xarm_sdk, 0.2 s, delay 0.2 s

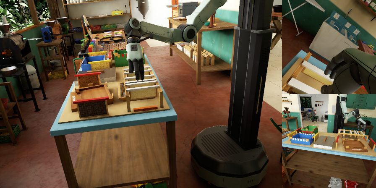R 720 235 1018, -1 -1 -100, 25 97 -1, 28, tips 20 32 149, 31 80 150, 8 80 149, -13 48 80. Base. Camera 954 1318 1403, -19 -89 -40, -97 24 -8
arm.set_servo_cartesian([719.7, 235.3, 1018.0, -179.5, -0.2, 165.7])
arm.set_gripper_position(209)
arm.move_thumb(19.5, 32.4, 148.9)
arm.move_index(30.6, 79.9, 149.7)
arm.move_middle(7.9, 79.8, 149.5)
arm.move_ring(-13.2, 48.2, 80.0)
base.move(0.0, 0.0, 0.0)

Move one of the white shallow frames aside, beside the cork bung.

arm.set_servo_cartesian([718.2, 277.6, 1005.0, -180.0, 0.0, 171.5])
arm.set_gripper_position(210)
arm.move_thumb(19.4, 31.9, 148.6)
arm.move_index(30.7, 80.1, 149.8)
arm.move_middle(7.8, 80.0, 149.5)
arm.move_ring(-13.2, 48.2, 80.1)
